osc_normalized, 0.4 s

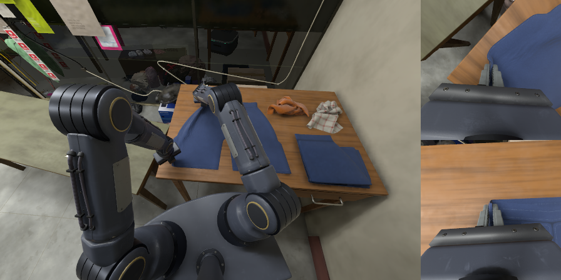R 761 -208 798, 54 -21 -81, -33 -94 3, 9. L 420 69 795, 18 2 -98, 32 -95 4, 7. Base. Head -17 57. Camera 39 -21 1505, 51 -16 -84, -30 -96 0

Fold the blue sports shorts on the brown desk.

[-0.004, -0.014, 0.001, 0.004, 0.001, -0.001, 0.90, 0.004, -0.018, 0.001, -0.002, 0.007, 0.002, 0.97, 0.000, 0.000, 0.000, 0.000, 0.000]
